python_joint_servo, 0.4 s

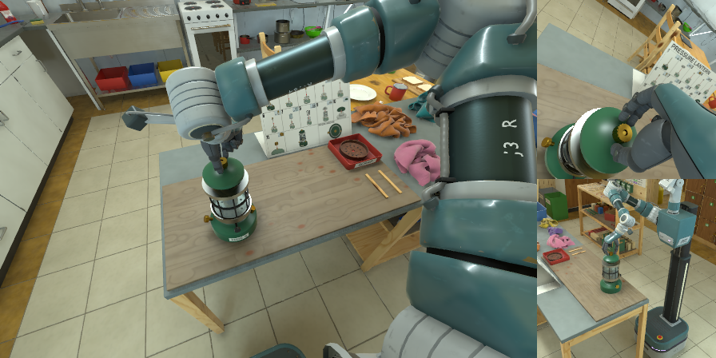R joints 126 31 -115 119 -103 78 -76, 504 -49 284, 0 0 -100, 96 -29 0, 32, tips 15 23 124, 23 70 125, 7 70 125, -10 40 66, -21 39 60. Torso joints 702. Base. Head -20 48. Camera 128 -30 622, 63 -23 -74, -34 -94 0
arm.servo_j([2.191, 0.543, -2.015, 2.075, -1.805, 1.363, -1.332])
arm.gripper.move(0.032)
arm.move_thumb(0.015, 0.023, 0.124)
arm.move_index(0.023, 0.070, 0.125)
arm.move_middle(0.007, 0.070, 0.125)
arm.move_ring(-0.010, 0.040, 0.066)
arm.move_little(-0.021, 0.039, 0.060)
torso.move(0.702)
base.move(0.000, 0.000, 0.000)
head.move(-0.348, 0.836)

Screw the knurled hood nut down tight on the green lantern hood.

arm.servo_j([2.159, 0.743, -2.005, 2.108, -1.823, 1.015, -1.973])
arm.gripper.move(0.016)
arm.move_thumb(0.015, 0.032, 0.124)
arm.move_index(0.023, 0.064, 0.125)
arm.move_middle(0.007, 0.063, 0.125)
arm.move_little(-0.021, 0.039, 0.059)
